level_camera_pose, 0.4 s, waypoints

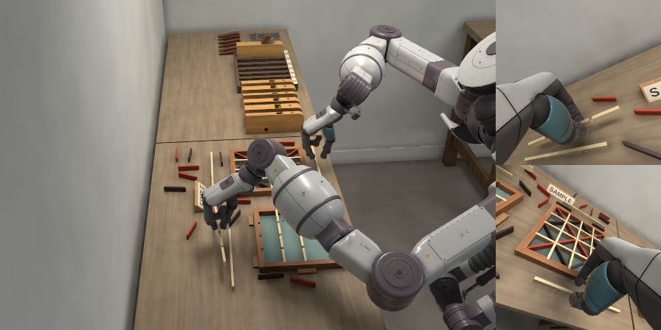R 213 1056 1645, 6 100 1, -99 6 8, 5, tips 22 40 153, 24 76 155, 9 54 93. L -96 1042 1272, -7 100 -1, 95 7 31, 0, tips 21 -47 154, 25 -69 155, 9 -55 84. Base. Camera 1109, -1 55 83, 100 2 0
R553764661506600501401506508005t500500500i500500500m500500500 L476761568493600499595507531000t500500500i500500500m500500500 B500500500

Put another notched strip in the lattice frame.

Ri500501500 L513757574493600498596508527000t501494499i501506499m500501500
